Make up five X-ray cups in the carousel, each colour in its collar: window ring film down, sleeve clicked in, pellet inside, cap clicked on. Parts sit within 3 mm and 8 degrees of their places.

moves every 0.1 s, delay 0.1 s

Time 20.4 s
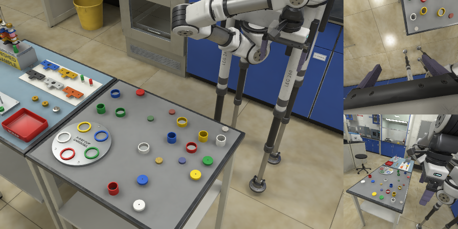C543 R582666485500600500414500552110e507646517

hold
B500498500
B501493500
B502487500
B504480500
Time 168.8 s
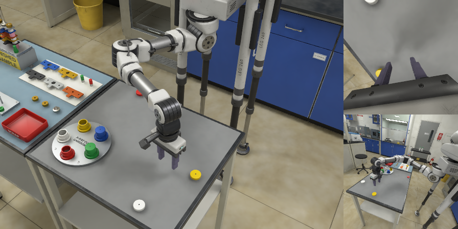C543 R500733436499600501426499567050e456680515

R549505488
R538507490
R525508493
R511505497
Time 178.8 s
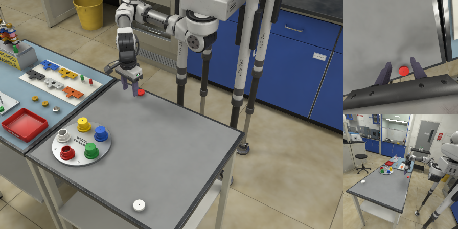C543 R457734533499600500426499567050e452688624

R515508516
R507506508
R502502502500500499500
hold
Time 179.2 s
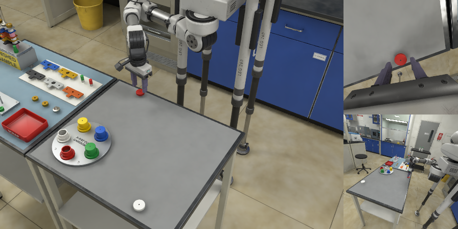C543 R462736539499600500426500567050e455689629

R500500500
R500501500
R500508500
R500515500
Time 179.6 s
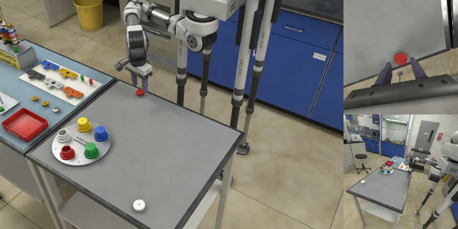C543 R462737539500600500426500567050e455690629

R500514501
R500509501500500500482
R500504500
R500502500
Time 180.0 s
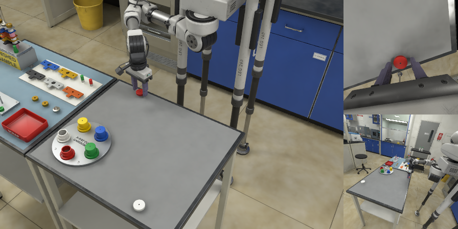C543 R462742539500600500426500567050e455692629

R500501500
hold
hold
hold
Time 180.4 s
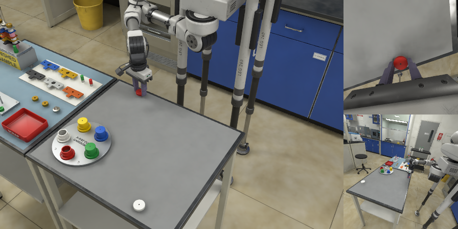C543 R462742539500600500426500567035e455693629

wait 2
R500494500
R499488498
R491481487
R483478474
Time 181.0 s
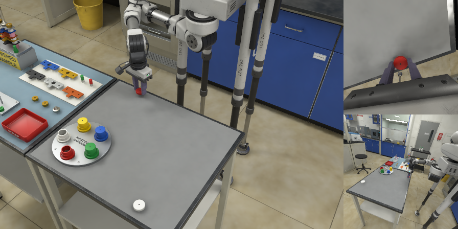C543 R462739538500600500426500567035e454690627

R475482463
R471488457
R469492454
R469494454
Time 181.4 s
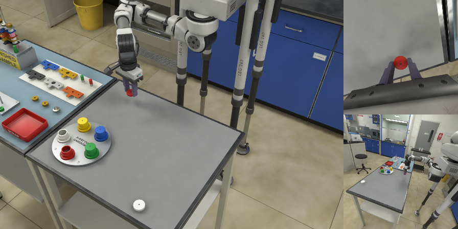C543 R451732522501600500426500567035e443685609

R469495454
R469495454
R468494454
R468494454
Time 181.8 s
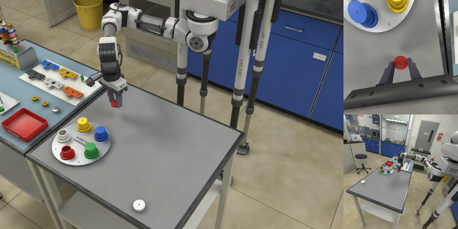C543 R439729502501600500426501567035e437682590

R468494454
R468495454
R468495454
R468494454499500502500
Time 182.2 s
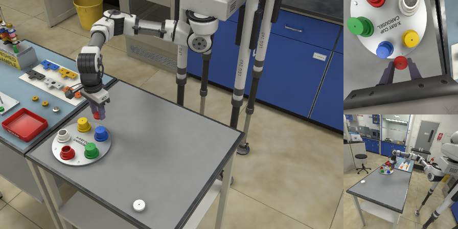C543 R426727483501600500426501567035e436681569

R468494454
R468495455
R469499456
R472504459
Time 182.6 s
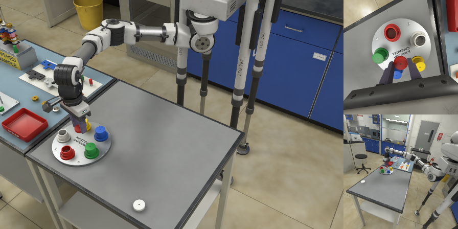C543 R413724463501600500426501567035e440679546

R480511471
R488515485
R493510495
R497504498500500501500
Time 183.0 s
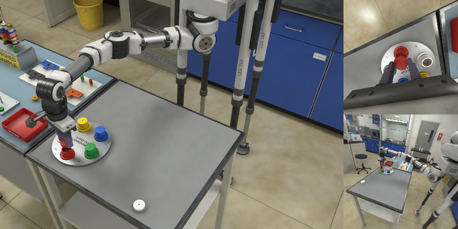C543 R406729453501600500426501567035e444682534

hold
hold
R500504501
R500508501
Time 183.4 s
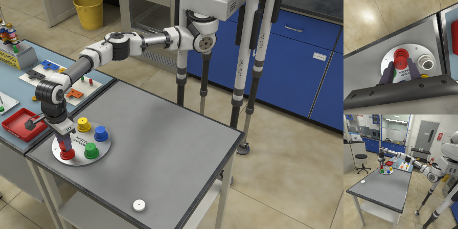C543 R406729452500600500426500567035e444682534

R500508500
R500506500
R500505500
R500505500
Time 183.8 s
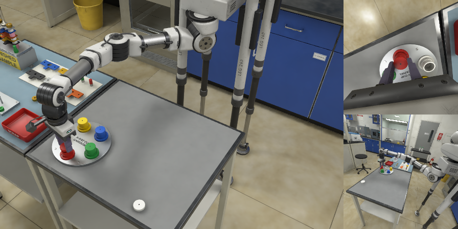C543 R406733452500600500426500567035e443683534

R500503500
hold
hold
R500501500500500500508
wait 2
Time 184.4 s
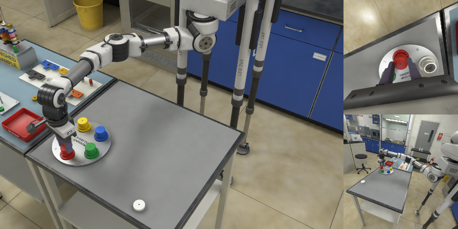C543 R406733452500600500426500567035e443684534

hold
hold
hold
R500497500
R500492500
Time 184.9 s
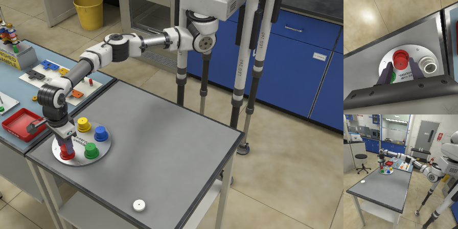C543 R406733452500600500426500567043e443684534

R500490500
R500492500
R500497500500500500477
R500501500
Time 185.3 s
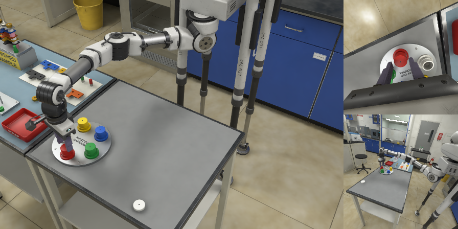C543 R406730452500600500426500567043e444682534

R500502500
R500502500
hold
hold
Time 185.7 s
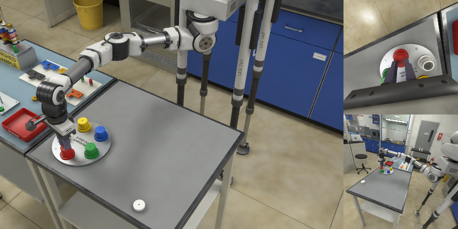C543 R406731452500600500426500567020e444682534

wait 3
R500503500
R500506500
R500509500
R500512500
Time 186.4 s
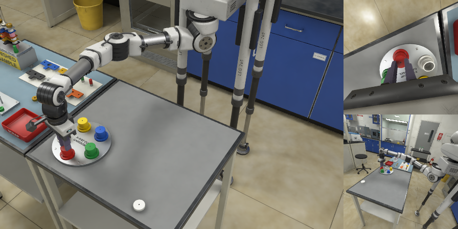C543 R406732452500600499426500567020e443683534

R500515500
R500517500
R499517500
hold
hold
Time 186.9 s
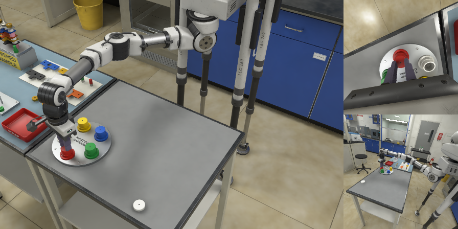C543 R406732452500600499426500567020e443683534

R500506500
R501496499501500499530
R507493494
R515492488
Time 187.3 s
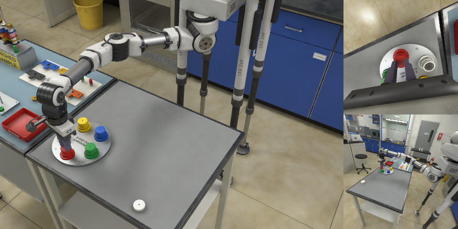C543 R407731452501600500426500567020e444682533

R526496480499500501500
R534500473
R539502469
R540503469499500501500
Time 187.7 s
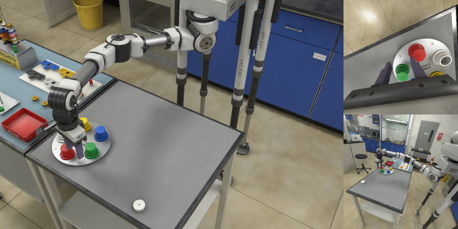C543 R420730441499600499426500567050e447682528

R541503469
R541503469
R541503468499500500500
R541504469
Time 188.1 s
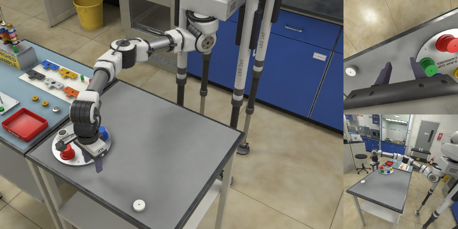C543 R438731428498600498426500567050e453682518

R541504469499500501500
R541504468
R540503468
R540503469499500500500
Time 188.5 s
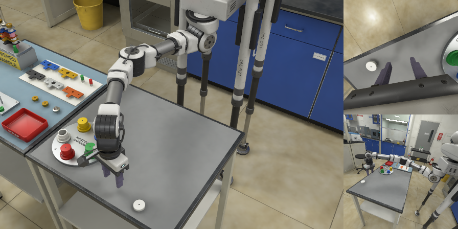C543 R455733415497600498426500567050e464683506

R539505470
R536507472499500501500
R527508479
R517509487
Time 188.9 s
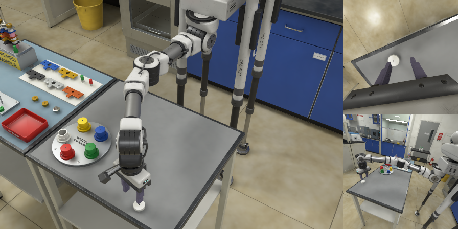C543 R471736404497600497426499567050e476684496

R507506494499500500500
hold
R500500500
hold
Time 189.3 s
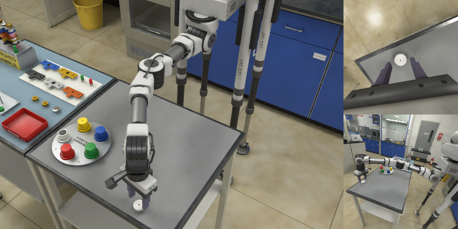C543 R472737403497600496426500567050e478685495

R500501500
R500508500
R501514500
R501514500
R500509500500500500482
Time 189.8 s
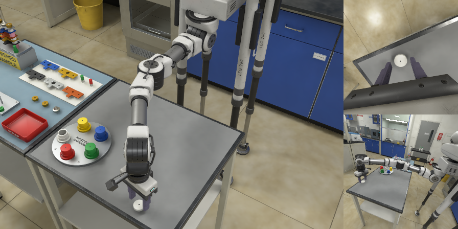C543 R473741403497600496426500567050e477687495

R499504500
R499502500
hold
hold
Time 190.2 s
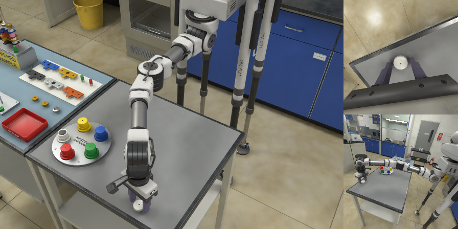C543 R473743403497600496426500567036e477688495

hold
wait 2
R500494500
R499487501
R490479510
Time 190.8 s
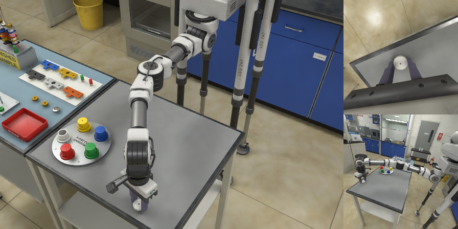C543 R472740403497600496426500567035e477686495

R479476520
R469480530
R464487535
R461492538
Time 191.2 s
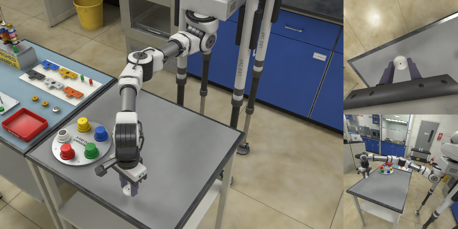C543 R460732414496600496426500567035e464682506

R460494538
R460494538e471501535
R460494538
R460495538
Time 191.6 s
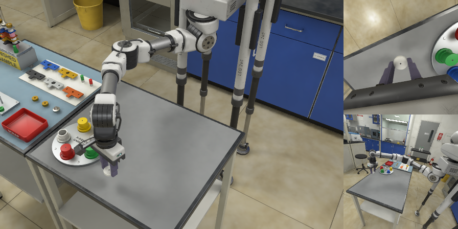C543 R443729430497600496426500567035e450681522

R461494538
R461494538
R460494538
R460494538
